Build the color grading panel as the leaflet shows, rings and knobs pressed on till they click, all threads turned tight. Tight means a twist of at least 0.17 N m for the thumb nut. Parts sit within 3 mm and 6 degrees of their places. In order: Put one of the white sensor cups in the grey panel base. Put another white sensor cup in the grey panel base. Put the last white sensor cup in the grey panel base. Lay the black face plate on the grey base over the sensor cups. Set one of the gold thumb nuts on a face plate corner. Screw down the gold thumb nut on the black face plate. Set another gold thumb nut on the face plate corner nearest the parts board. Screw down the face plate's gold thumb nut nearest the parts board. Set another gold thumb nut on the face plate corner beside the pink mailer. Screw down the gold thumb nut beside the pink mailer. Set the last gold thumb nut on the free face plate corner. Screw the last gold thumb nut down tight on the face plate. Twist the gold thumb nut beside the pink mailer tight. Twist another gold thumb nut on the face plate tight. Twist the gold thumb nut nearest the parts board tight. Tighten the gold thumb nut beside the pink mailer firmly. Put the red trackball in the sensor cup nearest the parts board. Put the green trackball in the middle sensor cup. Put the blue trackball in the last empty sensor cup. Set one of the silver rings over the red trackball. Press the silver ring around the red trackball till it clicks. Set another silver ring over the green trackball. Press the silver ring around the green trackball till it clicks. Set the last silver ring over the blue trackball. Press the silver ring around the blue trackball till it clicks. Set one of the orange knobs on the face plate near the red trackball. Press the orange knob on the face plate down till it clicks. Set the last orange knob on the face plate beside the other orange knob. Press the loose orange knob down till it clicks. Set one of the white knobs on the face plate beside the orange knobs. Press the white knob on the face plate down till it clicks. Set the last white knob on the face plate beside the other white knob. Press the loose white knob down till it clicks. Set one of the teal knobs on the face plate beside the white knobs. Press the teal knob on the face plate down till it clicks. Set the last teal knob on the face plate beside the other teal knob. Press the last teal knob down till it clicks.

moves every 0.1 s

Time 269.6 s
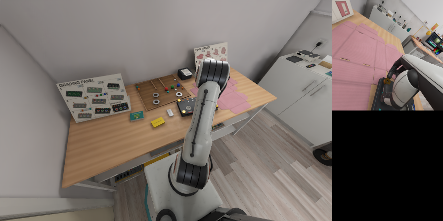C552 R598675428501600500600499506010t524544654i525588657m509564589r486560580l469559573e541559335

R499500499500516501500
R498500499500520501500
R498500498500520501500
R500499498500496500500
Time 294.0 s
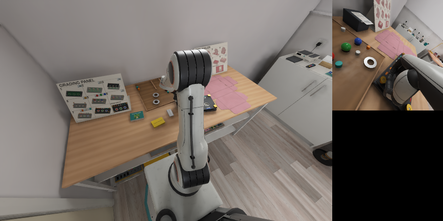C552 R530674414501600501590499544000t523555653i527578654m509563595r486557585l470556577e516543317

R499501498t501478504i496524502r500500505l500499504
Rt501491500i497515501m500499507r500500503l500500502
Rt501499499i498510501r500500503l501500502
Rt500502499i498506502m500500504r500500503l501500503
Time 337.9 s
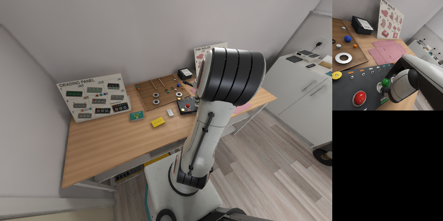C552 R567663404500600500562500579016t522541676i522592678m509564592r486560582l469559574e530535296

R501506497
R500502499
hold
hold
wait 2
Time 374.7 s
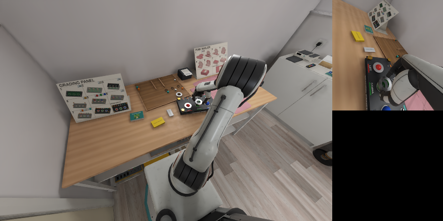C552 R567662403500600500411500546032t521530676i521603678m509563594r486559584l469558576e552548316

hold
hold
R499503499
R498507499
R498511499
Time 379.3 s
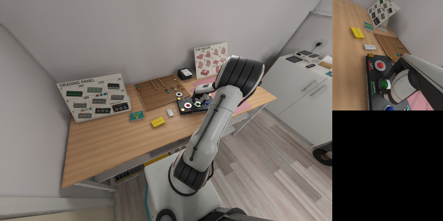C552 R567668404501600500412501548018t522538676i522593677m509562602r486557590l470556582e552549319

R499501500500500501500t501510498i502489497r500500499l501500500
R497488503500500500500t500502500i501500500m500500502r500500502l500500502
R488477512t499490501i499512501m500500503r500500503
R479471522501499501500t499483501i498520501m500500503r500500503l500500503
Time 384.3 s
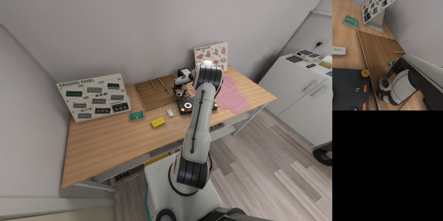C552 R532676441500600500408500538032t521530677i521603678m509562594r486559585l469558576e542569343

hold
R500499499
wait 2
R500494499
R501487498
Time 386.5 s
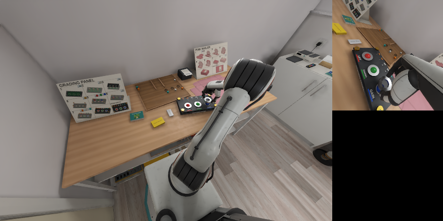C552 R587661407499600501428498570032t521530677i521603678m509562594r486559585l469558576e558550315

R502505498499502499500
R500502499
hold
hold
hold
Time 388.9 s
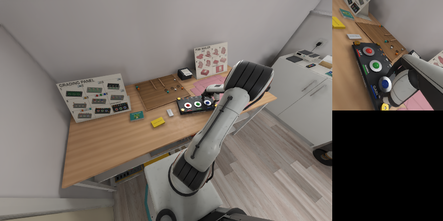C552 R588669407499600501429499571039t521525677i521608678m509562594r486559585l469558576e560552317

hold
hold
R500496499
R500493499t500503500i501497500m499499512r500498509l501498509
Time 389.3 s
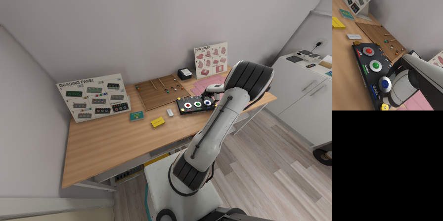C552 R588668407499600501430499571040t521524677i521608678m509562595r486559585l470557576e560552317

R499492499t500510500i501492500
R499493498t500503500i501497500
Rt501511498i501490498m500501500r500501500l500500499
R499498499499500499500t500502500i500498500m500501500r500501500l500500501
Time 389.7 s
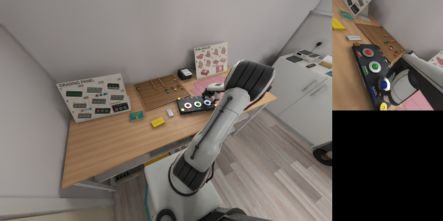C552 R588666407500600501430499571025t522534676i522599677m508562604r486557593l470556584e559551316

R499500499t500503500i499498500l500500501
R499501500t500501501i499499501r500500501l500500501
R500505499t500503500
R500508499i500496500
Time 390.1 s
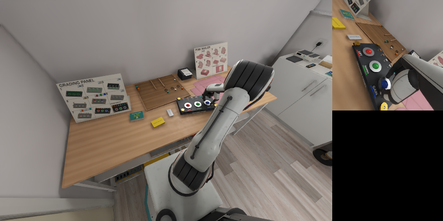C552 R588667407500600500430500571023t522536677i522599678m509562605r486557594l470555585e559552317

R499508499t500511498i501489498m500500499r500500498l501500498
R499510499m500500496r500500496l501500496
R499513498t500508499i500493499r500500496
R499515498t501509498i501493498m500500496r500501496l500501497
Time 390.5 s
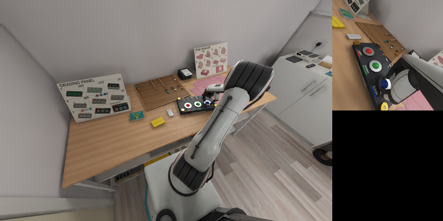C552 R588668407500600500430500571022t521536676i522598678m509562601r486557590l470556581e560552318

Rt501510498i501491498l500501498
R499515498t501511498i501490498m500500497r500501498l500501498
Rt501512498i501489498
Rt501513498i501488498
R499513499
R499502499t501508499i501492499m500500502r499500501l500500501
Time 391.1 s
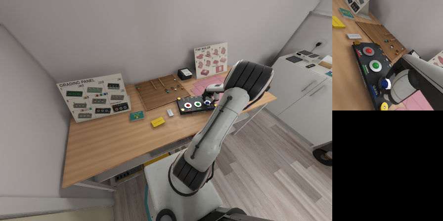C552 R588668407501600500430501571021t522537676i522597677m509562597r486558587l470557579e560552318

R497489502500500500500t500499501i500501501m500500508r500499507l500499506
R491479511500501500500t500499500i500499500r500499506l501499505
R482473521501502500500t500506499i500493499m500501500r500500499l501500500
R474479530500502500500t499497500i499501500m500501501r500500501l500500501
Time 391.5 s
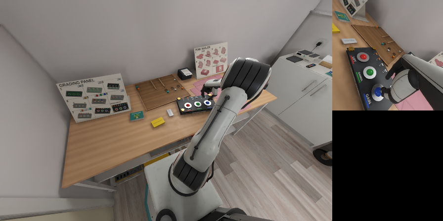C552 R583659414501600500431500572014t522542676i522592677m509562602r486558591l470556582e556550317

R470486537500503500500m500500502
R468493540500503500500m500500503
R466496541501503500500
R466499540501503500500
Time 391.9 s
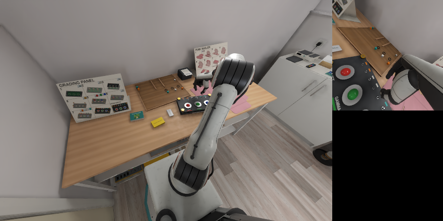C552 R569657431500600499434501575023t521536676i521597678m509562605r486557594l469556585e552553324

R466499540502504500500
R467500541502504500500
R467501541502503500500
R468504540502503500500
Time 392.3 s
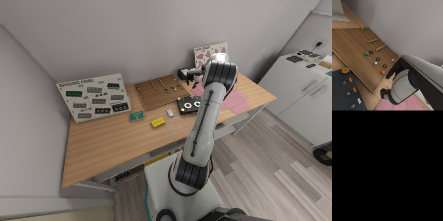C552 R554658449500600499438501578023t521535676i521597678m509562605r486557594l469556585e547560333

R468507538502503500500
R473514533502503500500
R478519526502504500500
R487519516
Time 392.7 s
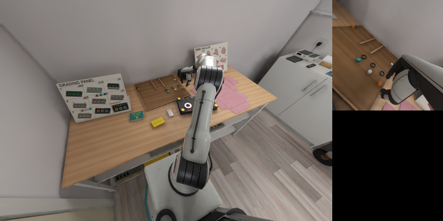C552 R543664462500600499442501581023t521535676i521597678m509562605r486557594l469556585e543569343

R495514506502502500500
R500507500
hold
hold
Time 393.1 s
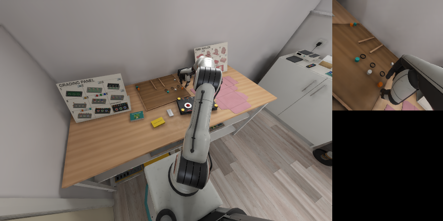C552 R543667463500600500443500582023t521535676i521597678m509562605r486557594l469556585e542571344

R500499499
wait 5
R500499499
hold
hold
hold
hold
R498503498t501505500i500496500
R495508498
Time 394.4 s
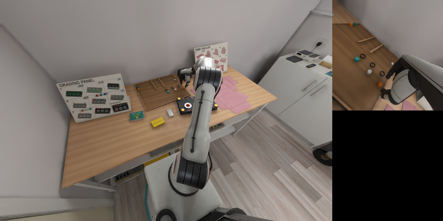C552 R543668463500600500443500582021t521537676i521597678m509562605r486557594l469556585e542571344

R494513498i500496500
R495515498t500499500i499500500
R497514498t500503499i500496499m500500498r500500498l501500498
R499511498t500501500i500498500m499500500r499500500l501500500
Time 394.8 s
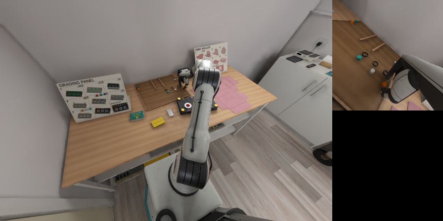C552 R541674463500600500443500582016t522540676i521593678m509562605r486557593l470556584e542572345

Ri500499500
R500501499t500503499i500497499m500500498r500500498l500500498
R500498499500500500500t500500501i500499500m500500501r501500500l500499500
Rt500501500i500499500m500500501
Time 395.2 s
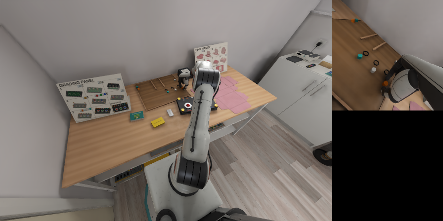C552 R541676463500600500443500582013t522542676i522591677m509561604r486557593l470555584e542573345

Rt500503500i501497500m500500497r500501497l500501498
Rt500503500i501497500m499501501r499500501l500501501
Rt500503501i500498501
Rt500503501i500498501
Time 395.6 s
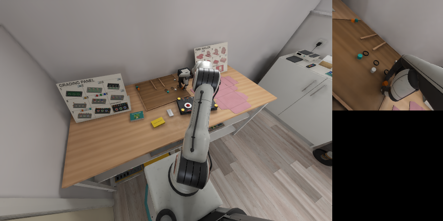C552 R541676463500600500443500582009t522545677i523589678m508562605r486557594l469556585e542573345

Rt500504500i500496500m500500501
Rt499506500i500494500
Rt499505500i500495500
Rt500501499i500499499
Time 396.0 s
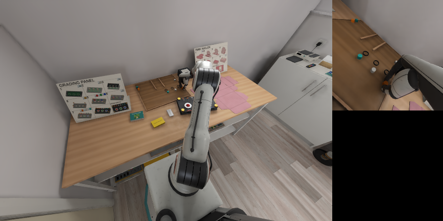C552 R541676463500600500443500582003t521549677i523585679m508562606r486557594l469556585e542573345

Rt501505498i501495498m500500498r500500498l501500498
Rt501506498i500494498m501499495r500500496l501500496
Rr500500496
Rt501506498m501500495r500500496l501501496
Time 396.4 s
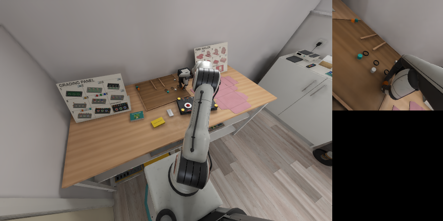C552 R541676463500600500443500582002t521549677i522584678m509561601r486557590l470556581e542573345

Rm500500495r500500496l501501496
Rm500500496r500501496
Rm500500496r500501496l500501497
R500493499i501494498m500500496r500501496l500501497
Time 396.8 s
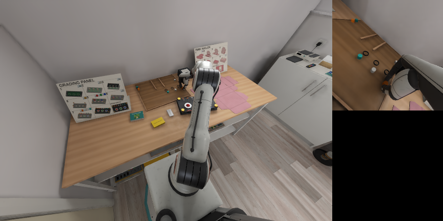C552 R541676463500600500443500582002t522549676i522584678m509562596r486558585l470558577e542573345

R500485497
R500473493t500506499m500501497r500502498l500501498
R500466486
R500463474
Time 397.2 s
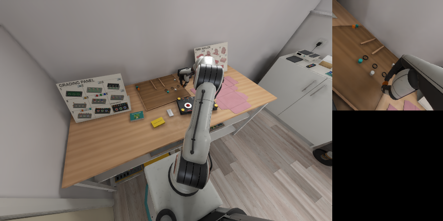C552 R541664459500600500443500582003t521549677i522584678m509563592r486559582l469559574e541567341

R500469462
R500478453
R499489449
R499497447
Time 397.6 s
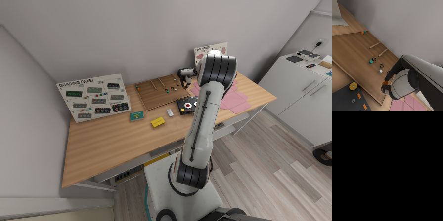C552 R541656439500600501443499582003t521549677i522584678m509563592r486559582l469559574e539551326

R500502447
R500508452498501500500
R499512459
R500513473
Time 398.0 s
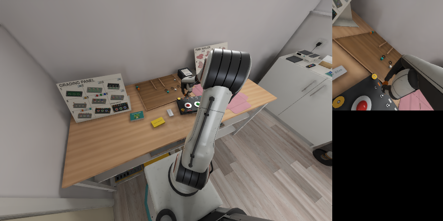C552 R541660420501600501444500583003t521549677i522584678m509563592r486559582l469559574e537542313

R501511488
R500507496
R499503498
hold
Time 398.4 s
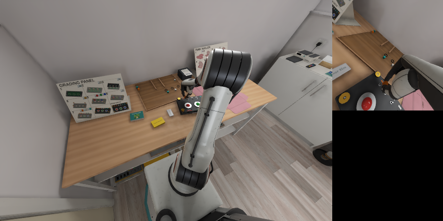C552 R541663419500600500444500583003t521549677i522584678m509563592r486559582l469559574e538542312

hold
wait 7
R499500498
R498501497
R497502496
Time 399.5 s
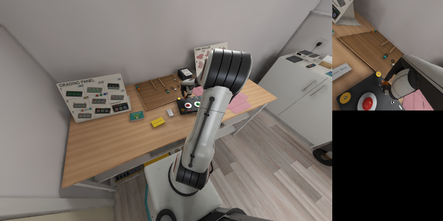C552 R541663418500600499444501583003t521549677i522584678m509563592r486559582l469559574e537542312

R497502496
R497502497
R497501497
R498501496
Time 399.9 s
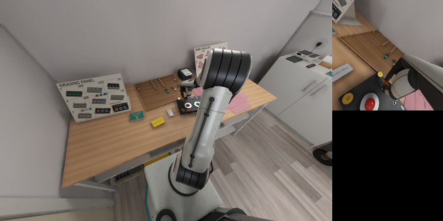C552 R540665417500600499444501583003t521549677i522584678m509563592r486559582l469559574e537541312

R498501497
R499501499
R500501500
R501502501
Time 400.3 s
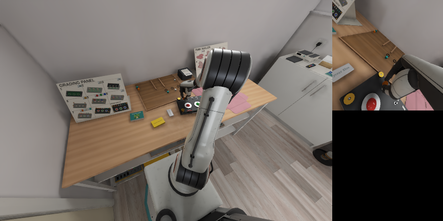C552 R539665417500600499444501583003t521549677i522584678m509563592r486559582l469559574e537542312

R500502501
R500503500
R500504499
R500505498
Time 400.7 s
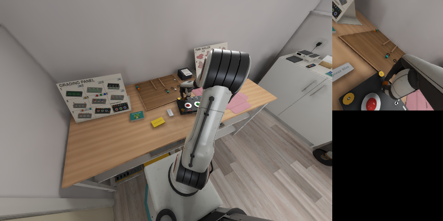C552 R539667417500600499444501583003t521549677i522584678m509563592r486559582l469559574e537542313

R500504499
R500502499
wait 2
Rt500504499i500497499
Rt500501500i500499500
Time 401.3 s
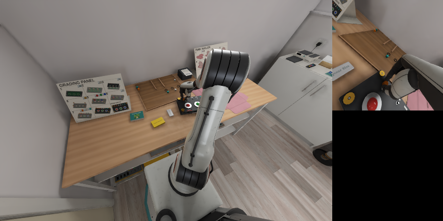C552 R539668417500600499444501583003t521549677i522584678m509563592r486559582l469559574e538542314

Rt500499500i500501500
Rt500498500i500501500
Rt500498500i500502500
Rt500497500i499503500
Rt500493500i499508500m500500503r500499503l500499502
Rt500489500i499511500m500497506
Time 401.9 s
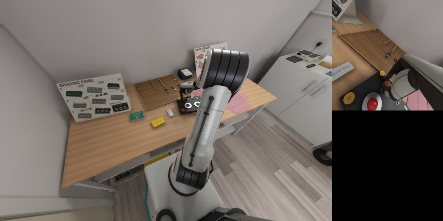C552 R539668417500600499444501583011t521544677i522589678m510563593r486559583l469559575e538542314

Rm500497506r500496505l501497505
Rm499498506r500497505l501499504
Rr500498504
Rm500500503r500500503l500500502
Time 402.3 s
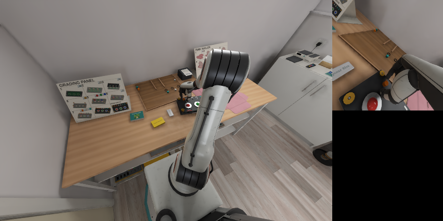C552 R539668417500600499444501583022t521535677i521598678m509560601r486555589l469557580e538542314

R500497499m500501503r500500503l500500502
R500493499r500501502l500500502
R500490500m500501502r500501502l500500502
R499488503501500501500m500501502l500500502
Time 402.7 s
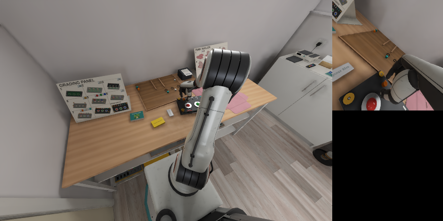C552 R539666417500600500444501583023t521535677i521598678m509560603r486556592l469557582e537542313

R496489507m500501502r500501502
R492493512l501499501
R489498514l501499501
R490500513
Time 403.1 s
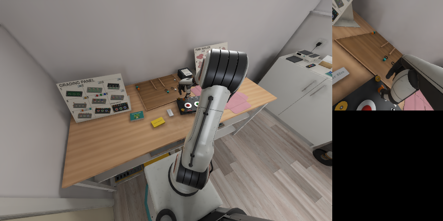C552 R536663422500600500444500583023t521535677i521598678m509561605r486557594l470556584e536543314

R493502508
R497506504
R499510500
R500512499
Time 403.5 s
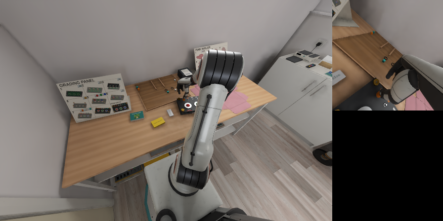C552 R535665425500600500444500583023t522535677i521598678m509561605r486557594l470556584e536544317

R500514498
R499518498
R499520498t499500500
hold
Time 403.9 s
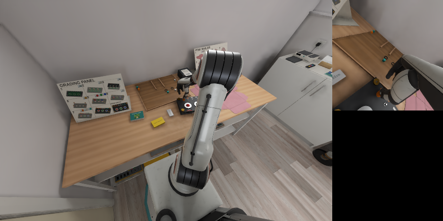C552 R535665425501600499445502583023t522535676i521598678m509561605r486557594l470556584e536544318

Rt498500501
hold
hold
R497504499502499501500
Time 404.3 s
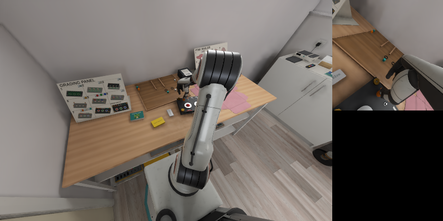C552 R535665425501600498445503583023t522536676i521598678m509561605r486557594l470556584e536544319

R494490501501499501500
R483482506502498501500t499499501
R471478510503496501500
R460485513503493500500t501500500
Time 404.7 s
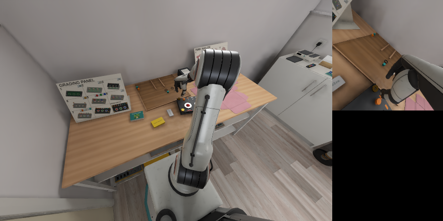C552 R528659427501600498442502581023t520535677i521598678m509561605r486557594l470556584e533543316

R454490516502491499500
R451495517502490499500
R451497517503491500500
R451498517503491501500
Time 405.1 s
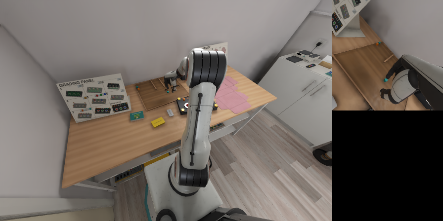C552 R507657435503600501431501572023t521535677i521598678m509561605r486557594l470556584e527546321

R452499517502490501500
R452499517502490500500
R451499517503491500500
R451499516503491501500
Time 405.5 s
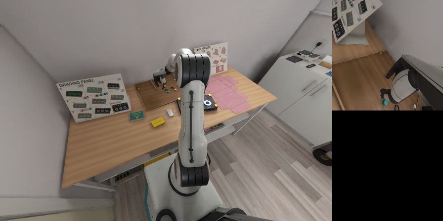C552 R486656443503600504421500562023t521535677i521598678m509561605r486557594l470556584e520552329

R452499516503490501500
R453499517503490501500
R452499517503491501500
R452500517503491501500
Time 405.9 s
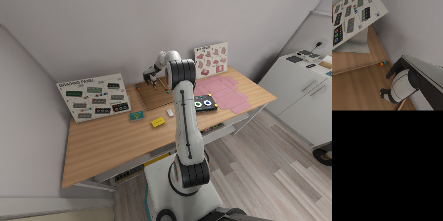C552 R465656450503600508413499549023t521535677i521598678m509561605r486557594l470556584e513561337

R452500517503490501500
R452503518502490501500
R453507517502491501500
R459513515503491501500
